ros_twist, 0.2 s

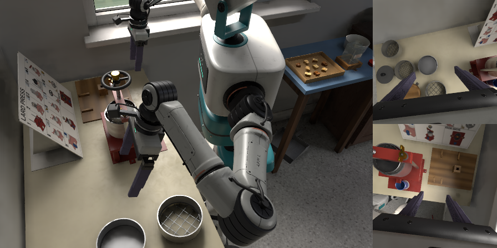R 377 -301 226, 14 4 -99, 27 -96 0, 74. L 369 309 312, 34 7 -94, 21 -98 0, 128. Base. Camera 284 798 997, -8 -69 -72, -100 8 4

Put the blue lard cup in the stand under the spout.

finished: true
